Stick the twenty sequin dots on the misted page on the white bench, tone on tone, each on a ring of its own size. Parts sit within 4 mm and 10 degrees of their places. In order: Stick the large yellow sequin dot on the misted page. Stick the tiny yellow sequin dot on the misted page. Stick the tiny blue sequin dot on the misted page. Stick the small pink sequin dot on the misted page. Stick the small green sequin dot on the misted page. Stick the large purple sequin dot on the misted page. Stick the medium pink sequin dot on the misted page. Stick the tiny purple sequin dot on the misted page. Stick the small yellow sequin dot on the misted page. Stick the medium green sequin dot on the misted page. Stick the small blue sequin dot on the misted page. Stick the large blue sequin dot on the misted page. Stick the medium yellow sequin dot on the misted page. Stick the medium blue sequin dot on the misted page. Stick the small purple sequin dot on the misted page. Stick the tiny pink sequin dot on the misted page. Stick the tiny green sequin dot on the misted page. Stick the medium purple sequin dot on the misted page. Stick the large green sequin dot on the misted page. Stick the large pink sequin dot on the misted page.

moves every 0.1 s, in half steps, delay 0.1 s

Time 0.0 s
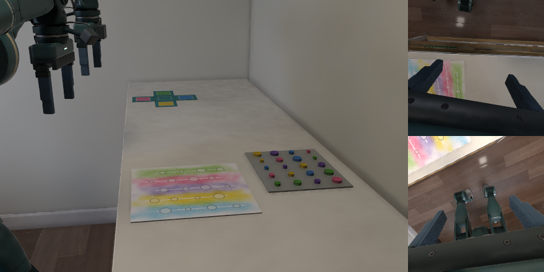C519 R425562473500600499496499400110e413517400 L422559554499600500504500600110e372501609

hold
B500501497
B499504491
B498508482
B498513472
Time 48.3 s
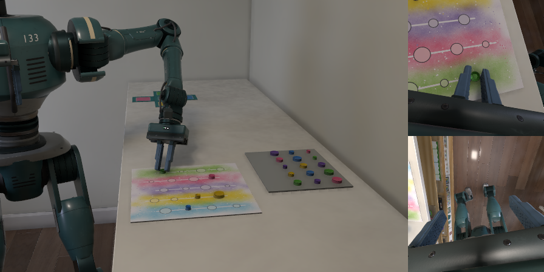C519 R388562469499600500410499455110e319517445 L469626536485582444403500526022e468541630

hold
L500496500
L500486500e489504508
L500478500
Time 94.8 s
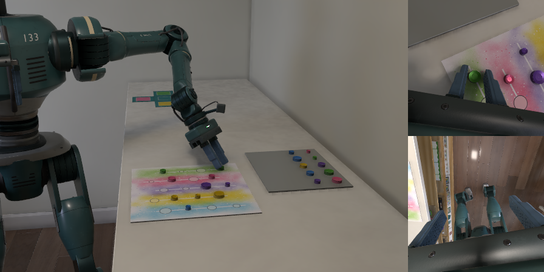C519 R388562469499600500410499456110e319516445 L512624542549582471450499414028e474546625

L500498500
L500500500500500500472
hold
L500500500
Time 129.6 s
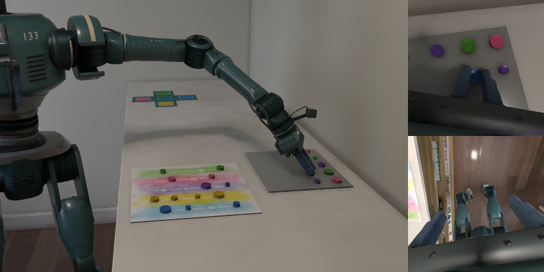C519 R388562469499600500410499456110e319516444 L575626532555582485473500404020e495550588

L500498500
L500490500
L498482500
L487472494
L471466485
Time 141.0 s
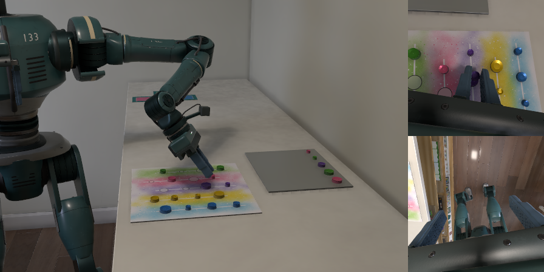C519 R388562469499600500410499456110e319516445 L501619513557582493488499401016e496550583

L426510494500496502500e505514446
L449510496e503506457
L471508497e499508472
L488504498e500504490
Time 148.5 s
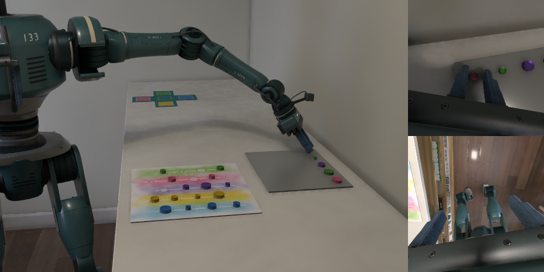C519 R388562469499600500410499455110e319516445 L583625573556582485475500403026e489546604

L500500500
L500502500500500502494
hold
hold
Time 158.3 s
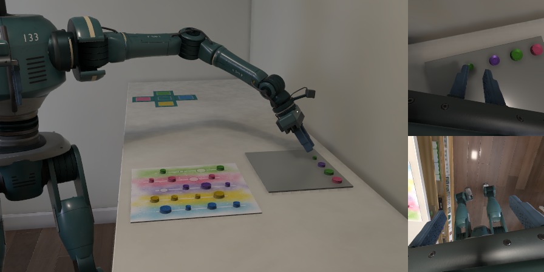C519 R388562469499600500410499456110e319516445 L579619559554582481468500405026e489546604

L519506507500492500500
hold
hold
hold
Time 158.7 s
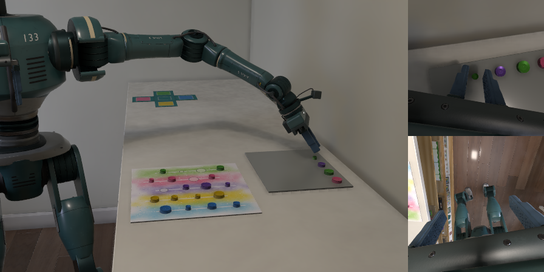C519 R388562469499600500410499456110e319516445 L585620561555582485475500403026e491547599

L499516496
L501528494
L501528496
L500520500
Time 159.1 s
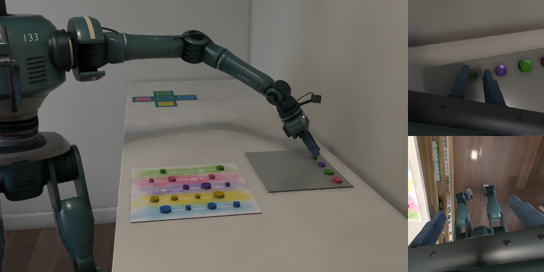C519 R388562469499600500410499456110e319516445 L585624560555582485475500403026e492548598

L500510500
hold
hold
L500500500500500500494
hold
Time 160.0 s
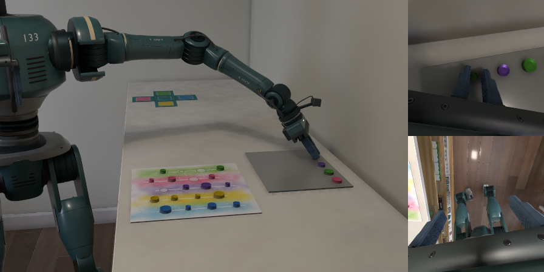C519 R388562469499600500410499456110e319516445 L585626560555582485475500403020e493548597

hold
hold
L500500500
L500492500
L498482498
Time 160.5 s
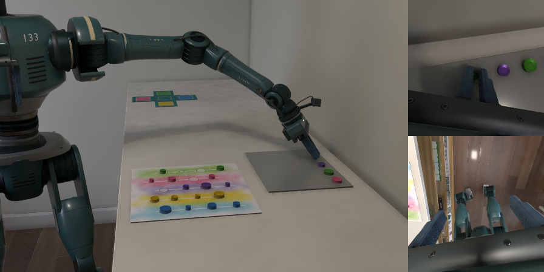C519 R388562469499600500410499456110e319516445 L585626560555582486475500403012e493548597

L483470497500506500500
L464466494500512500500
L440474492500520500500
L418486485500526500500
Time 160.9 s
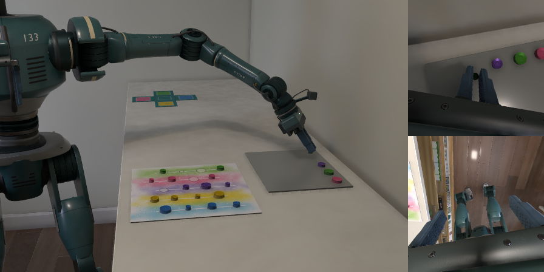C519 R388562469499600500410499456110e319516445 L581620560555582483471500404012e490546602

L399494480500532500500e453490573
L387496478500536500500e449494571
L381498477500540502500e448494564
L381498477500540502500
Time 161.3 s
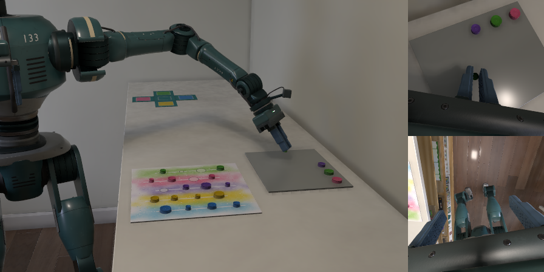C519 R388562469499600500410499455110e319517445 L561618556551582472451501413012e481544617

L381502477500538502500
L381502479500538502500
L381504479500540502500
L381504477500540502500e459488531
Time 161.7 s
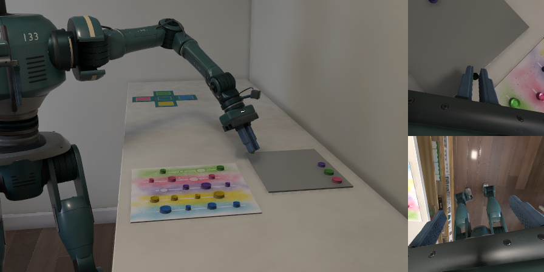C519 R388562469499600500410499456110e319516444 L533617552539582458426501432012e471541627

L381506479500540502500
L381506479500538500500
L379508480500538500500
L381508479500538502500e478484512
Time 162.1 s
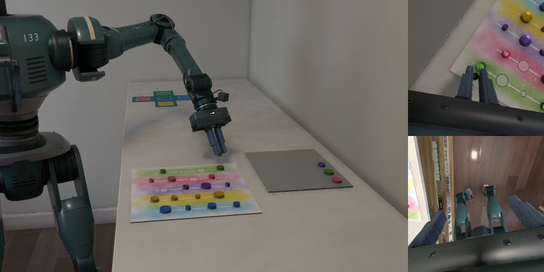C519 R388562469499600500410499456110e319516445 L508618548527582449411501455012e463537633

L391510482500536502500e483490509
L406510481500532502500e492494503
L429512488500524502500
L454510492500514502500
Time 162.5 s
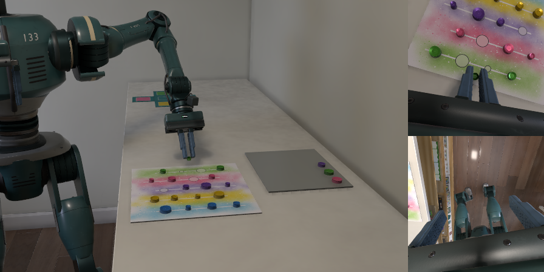C519 R388562469499600500410499455110e319516445 L488619544514582445403501476012e459535635

L477506496
L492502499500502500500
hold
hold
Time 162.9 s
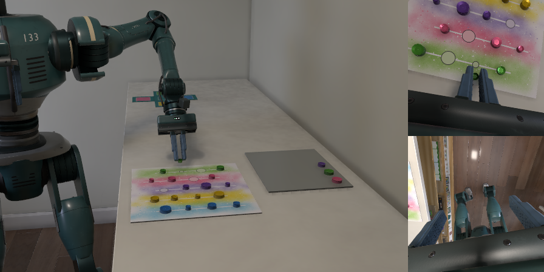C519 R388562469499600500410499456110e319516445 L482621543510582444402501483012e459535635

L505508479
L508516462
L509518466
L505516481
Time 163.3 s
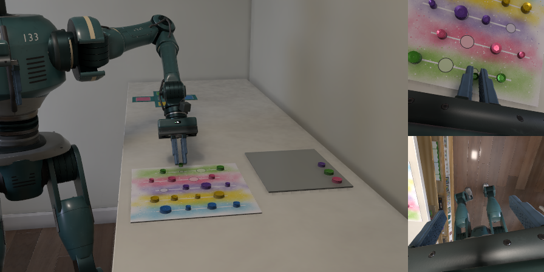C519 R388562469499600500410499456110e319516445 L483623539510582444401500483012e463538633

L501516494
L500514498500500500510
L500510500500500500508
hold
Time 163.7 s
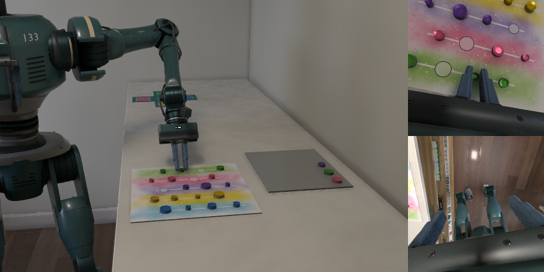C519 R388562469499600500410499456110e319516445 L483626537510582444402501483018e466541631

hold
L500498500
L500488500
L500478500
L500482500
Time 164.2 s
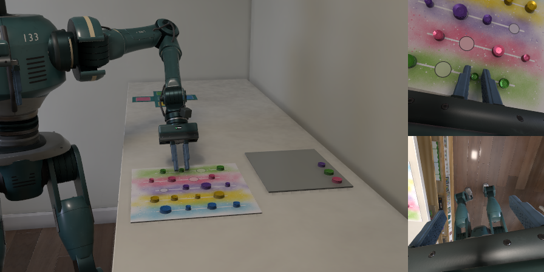C519 R388562469499600500410499456110e319516445 L483626537510582444402501483020e466541631

hold
hold
L500500500498500500480
hold
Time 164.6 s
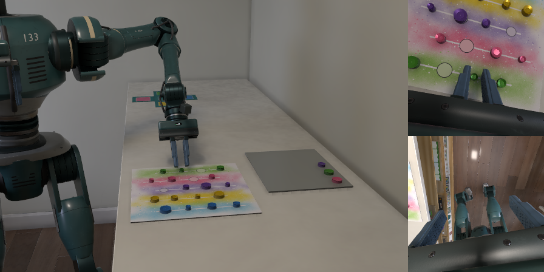C519 R388562469499600500410499456110e319516445 L483623537510582444401501483020e465540632

L500500502500500500500
hold
hold
L500504500
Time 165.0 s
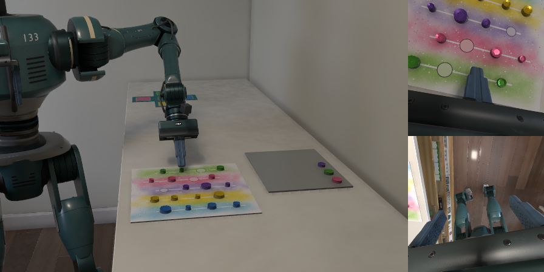C519 R388562469499600500410499456110e319516445 L483623537510582444401500483000e465540632

L500510500
L502512498
L502510498
L500510500
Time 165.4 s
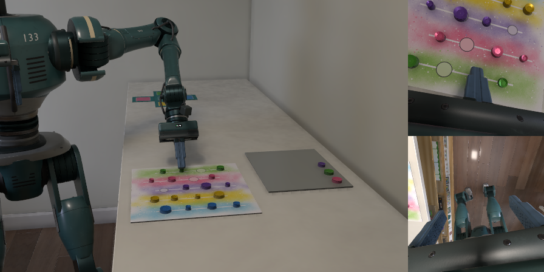C519 R388562469499600500410499455110e319516445 L483624537510582444401500483000e465541631

hold
L500498500
L504486501
L516472501500496500500
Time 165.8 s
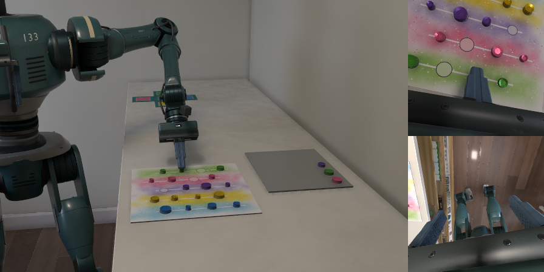C519 R388562469499600500410499456110e319516445 L483624537510582444402501483000e465540632

L535468502500488500534
L562476506500480500500
L586486508500474500500e507512495
L605492511500468500500
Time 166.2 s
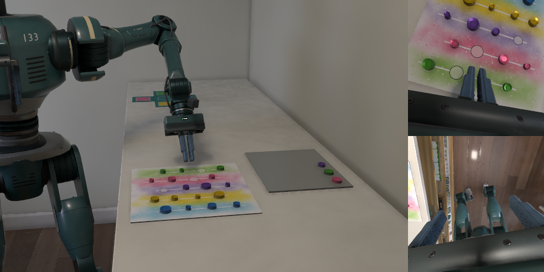C519 R388562469499600500410499456110e319516445 L491619538515582445403501475011e464539632

L615494511498464500500
L618496513500462500500
L618496513500460500500
L620496512500462500500e534520474
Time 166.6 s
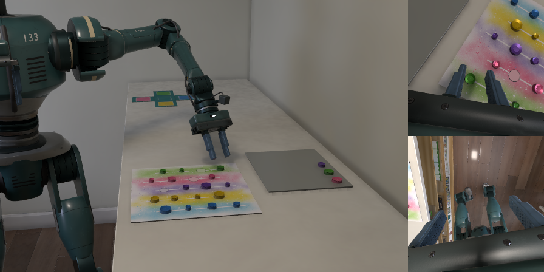C519 R388562469499600500410499456110e319516445 L514618540527582450412500452034e469541629

L620498512500462500500
L620500512500462498500
L618500513500462498500
L618500513500462498500
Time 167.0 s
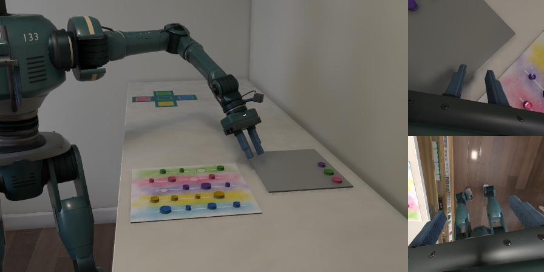C519 R388562469499600500410499455110e319516445 L539618542540582459429500430034e477544621

L618502513500462500500
L618506515500462500500
L616506515502462498500
L608508512502464498500
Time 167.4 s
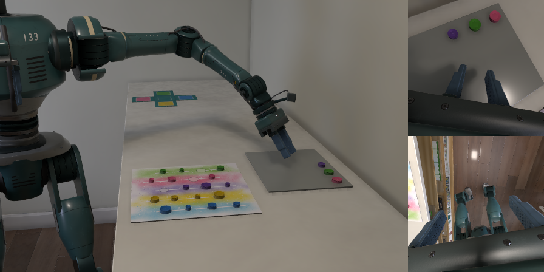C519 R388562469499600500410499456110e319516445 L564618544549582471451499413034e487545609

L593508511500470500500
L568510509500478500500
L546510507502486498500
L523506502502492498500
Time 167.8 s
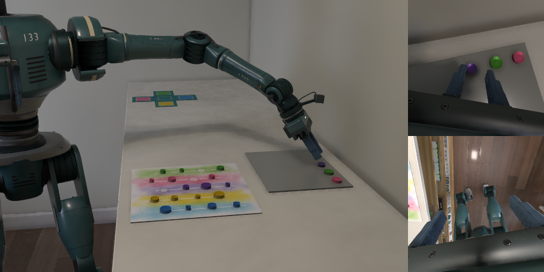C519 R388562469499600500410499456110e319516445 L584620546554582483471499404034e494548593

hold
hold
L500500502
hold
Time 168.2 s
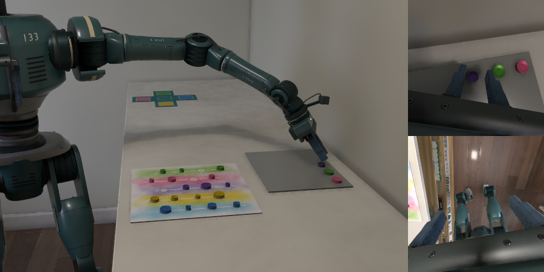C519 R388562469499600500410499456110e319516445 L587620547555582485474500403034e495548589

L500502502
L500514502
L500524502
L500526500
L500520500
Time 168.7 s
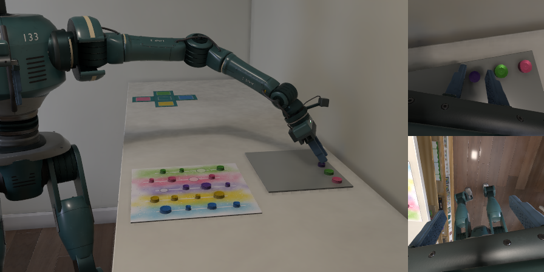C519 R388562469499600500410499456110e319516445 L587623547555582485474500403034e495549588

hold
hold
hold
L500500500500500500495
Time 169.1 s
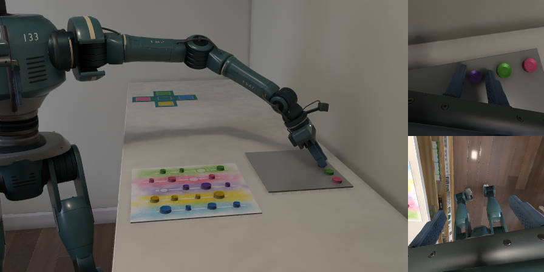C519 R388562469499600500410499455110e319516445 L587626547555582485474500403034e495550587

hold
hold
hold
L500500500500500500486
hold
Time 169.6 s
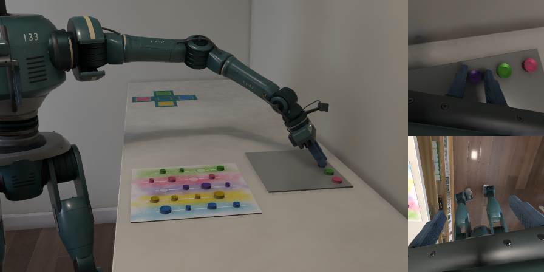C519 R388562469499600500410499456110e319516445 L587626547555582485474500403029e495550587

hold
hold
L500496500
L500488500
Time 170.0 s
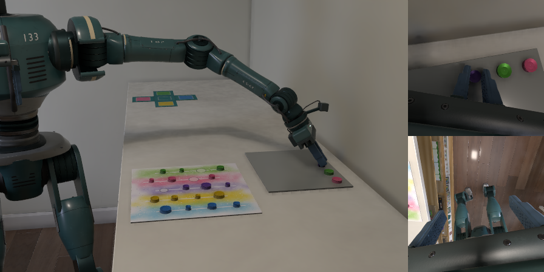C519 R388562469499600500410499456110e319516445 L587626547555582485474500403020e495550587

L491478497
L478470491
L455470485
L432480479500498500500
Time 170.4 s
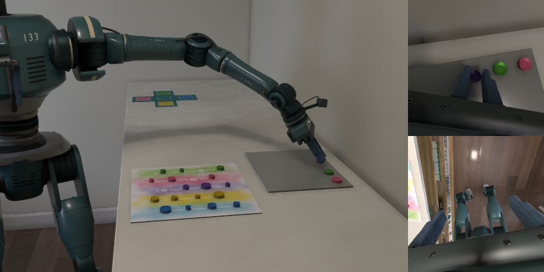C519 R388562469499600500410499456110e319516445 L585621546555582485474500403020e495548591

L414490472
L401494466
L393498465500498502500
L391498466e483500529
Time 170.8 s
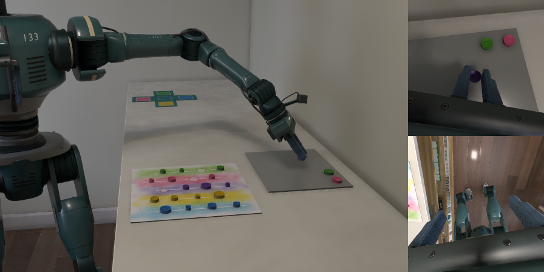C519 R388562469499600500410499456110e319516445 L568618541556582486475500403020e490546602

L390500464500498500500e487504520
L388500464500498500500e492502512
L388500464500498502500e496500503
L391502466500498502500e503500493
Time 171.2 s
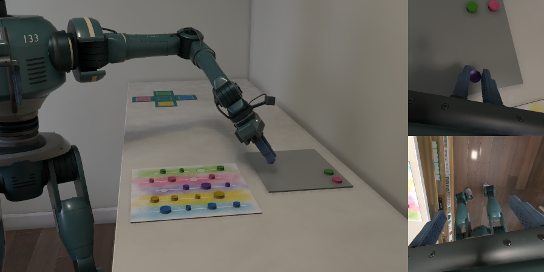C519 R388562469499600500410499455110e319517445 L544617534556581486477500403020e488546607

L390504464500498502500e509502482
L390504464500498502500e513502471
L390504464500498500500
L391504466500498500500
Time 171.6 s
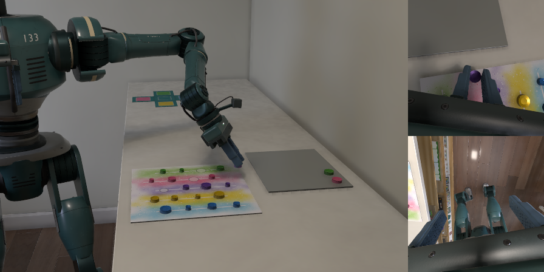C519 R388562469499600500410499455110e319516445 L524617528556582487478500402020e489546604

L390504464
L390504464500496502500e531508420
L390506464e530506400
L390506464
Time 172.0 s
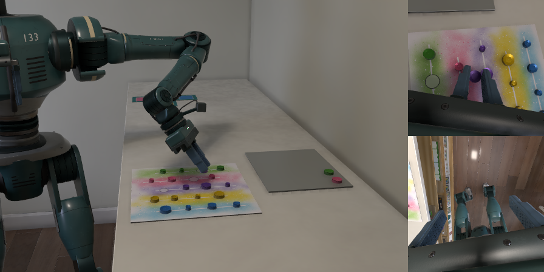C519 R388562469499600500410499456110e319516445 L498618520556582488480499402020e494548592

L397506467502498500500
L406508469
L425508474500498500500
L446510483
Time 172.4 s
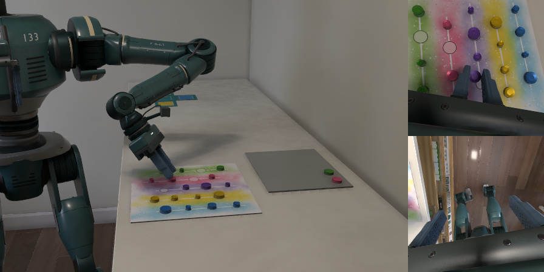C519 R388562469499600500410499456110e319516445 L478619514557582489481500402020e498551567

L468508491
L487504496
hold
hold
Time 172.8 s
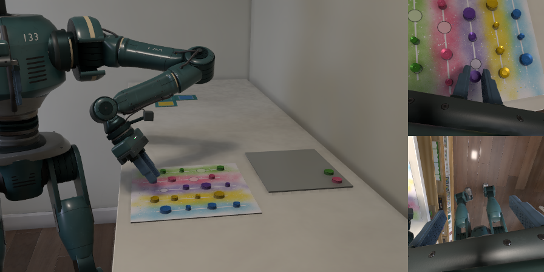C519 R388562469499600500410499455110e319516445 L468621511557582490482500402020e497555557

L524510496
L543518493
L538520496
L520518499
